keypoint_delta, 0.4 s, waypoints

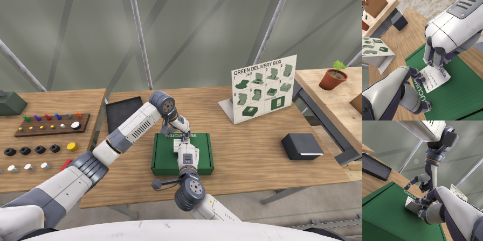R 9 603 292, -1 86 50, 1 -50 86, 0, tips 15 42 124, 24 53 125, 6 54 124, -10 43 56, -22 42 51. L -24 614 373, -29 96 -1, -96 -29 -4, 55, tips 15 -11 125, 24 -80 125, 6 -82 125, -10 -40 66, -22 -39 60. Base. Head 0 53. Camera 1524, 0 79 61, 100 0 0

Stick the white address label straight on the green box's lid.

R500501502500502496500498504t501512495i498493497m500495497r500499500l501500500 L499507501491496498501501499t500500500i500490500m500499500r500500500l500500500 B500500500
